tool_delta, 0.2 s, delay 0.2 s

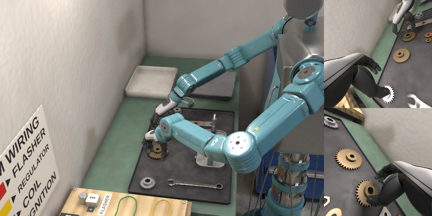R -17 1034 1403, 0 100 0, -99 0 -17, 52, tips 15 13 124, 24 80 126, 6 80 125. L -46 958 1122, 1 100 0, 72 -1 -69, 52, tips 15 -13 125, 24 -80 126, 7 -80 126. Base. Camera 1089, -1 56 83, 100 3 0

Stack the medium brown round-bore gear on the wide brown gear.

R499500500500500500501t500500500i500500500m500500500 L448494561500499499499t500499500i500500500m500500500 B500500500
